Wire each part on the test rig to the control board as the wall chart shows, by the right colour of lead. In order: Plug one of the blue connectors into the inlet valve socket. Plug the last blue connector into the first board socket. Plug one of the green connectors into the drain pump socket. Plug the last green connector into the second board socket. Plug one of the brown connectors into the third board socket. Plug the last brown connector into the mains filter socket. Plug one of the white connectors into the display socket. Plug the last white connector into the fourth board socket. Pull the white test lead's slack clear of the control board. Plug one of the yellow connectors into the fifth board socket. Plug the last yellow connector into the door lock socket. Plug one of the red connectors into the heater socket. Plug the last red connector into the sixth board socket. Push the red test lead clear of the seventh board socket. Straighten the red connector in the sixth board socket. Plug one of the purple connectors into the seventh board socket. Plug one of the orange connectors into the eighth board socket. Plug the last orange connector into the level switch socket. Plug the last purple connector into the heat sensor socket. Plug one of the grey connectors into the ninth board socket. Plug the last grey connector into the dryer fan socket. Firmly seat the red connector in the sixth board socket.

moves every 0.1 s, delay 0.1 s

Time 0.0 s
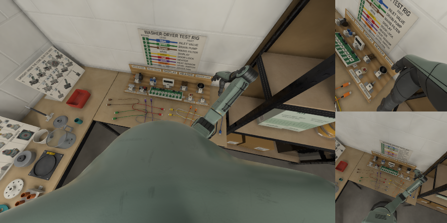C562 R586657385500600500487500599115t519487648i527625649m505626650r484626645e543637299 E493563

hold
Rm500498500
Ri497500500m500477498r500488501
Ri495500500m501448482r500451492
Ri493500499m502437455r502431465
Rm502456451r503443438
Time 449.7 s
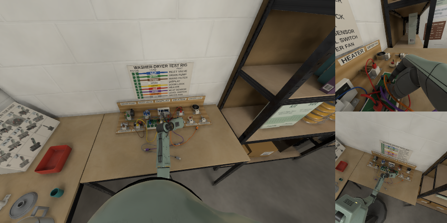C546 R516686406494574567599495515001t521543648i521572650m509554575r487551567e494662275 E483546

Rt500510497i502486496
Rt500513496i502483495
Rt500510497i502487496
R500503500i502486496
R500505500
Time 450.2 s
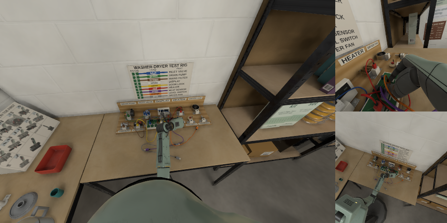C546 R516686406493574567599495516001t520543648i521572651m509554575r487551567e494662275 E483546

Rt500507498i502490497m500500502r500499503
Rt499501499i501495498m499499509r500499506
R500504501500499500500t499494500i500503499m499500509r500497511
R501504501500497500500t498493501m499499510
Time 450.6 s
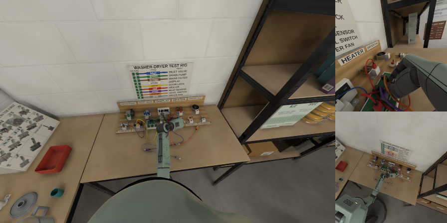C546 R517686406493573568599495516002t521542648i521574650m508553583r487549574e494662275 E483546

R502502500499497500500t498493501i499503500r500499506
R502500500499497500500t498493501m500499504
Rt498493501m500500502
Ri500499500
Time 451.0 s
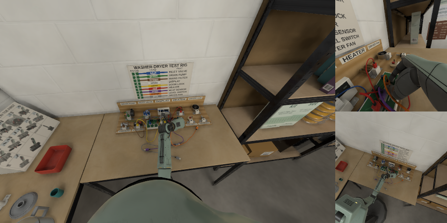C546 R517686406490574567598495520007t520538648i521577650m508552589r487548580e495663273 E483546

Rt498494501i500499500
hold
R499498499t498494501
R501489493
R504479487500498498500
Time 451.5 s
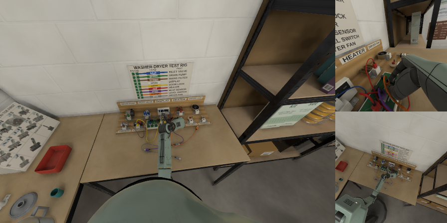C546 R517685405490574567598495520008t519537648i521576650m508552590r487548580e495663273 E483546

R510473484499491491500t500498501
R516473483497484484500t501503500
R519479487496481480500
R518487492496481480500t501503499
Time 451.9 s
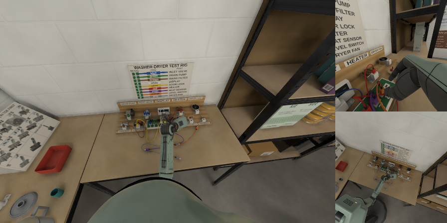C546 R523674398492577563591479537011t519534649i521576650m508552590r487548580e497665266 E483546

R516492495496482480500t501499500i500503500
R515494496496482481500t500497500i499504500
R514496496496483482500t500497500
R514497496497483483500
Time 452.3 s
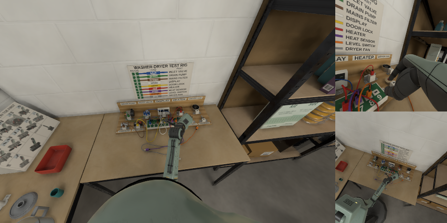C546 R530671396499583556567459561013t519534649i520579650m508552590r487548580e499665262 E483546

R513498497497484483500i500501500
R513499497497485484500
R513500498497485484500
R513500499497484484500
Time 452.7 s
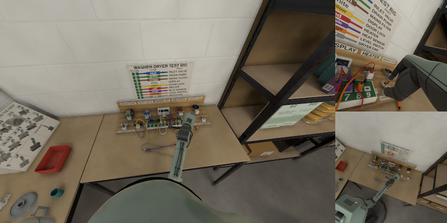C546 R536670394508585553539449577014t519533649i520579650m508552590r487548580e501665261 E483546

R512501498497484484500
R512502498497484484500
R512502498496484483500
R513502498496484483500
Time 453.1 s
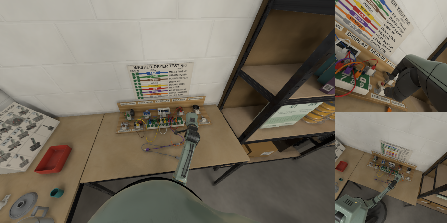C546 R542671394516584552505447585014t519533649i520579650m508552590r487548580e504665263 E483546

R514503499496483482500
R514505499496482481500
R514505499496481481500
R515508498495480480500
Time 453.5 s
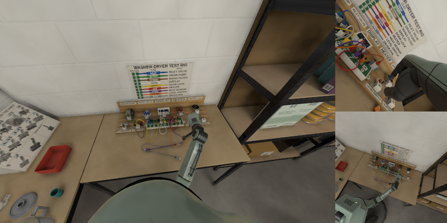C546 R548672393526581553469456584014t519533649i520579650m508552590r487548580e509663267 E483546

R517509498495479478500
R517512498495477476500
R516515498495477476500
R514518499495480479500
